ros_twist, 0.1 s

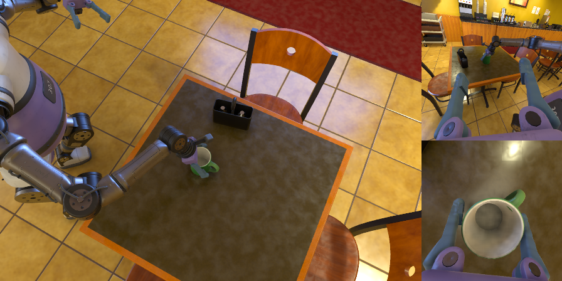R 637 -404 801, 43 -11 -89, -25 -97 0, 100. L 395 98 1072, 37 -92 -13, -84 -39 37, 100. Camera 512 -865 1957, 14 41 -90, 95 -30 1

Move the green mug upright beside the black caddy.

right_twist: {linear: {x: 0.000, y: 0.000, z: 0.000}, angular: {x: 0.00, y: 0.00, z: 0.00}}
right_gripper: {position: 0.060}
left_twist: {linear: {x: 0.000, y: 0.000, z: 0.000}, angular: {x: 0.00, y: 0.00, z: 0.00}}
left_gripper: {position: 0.100}
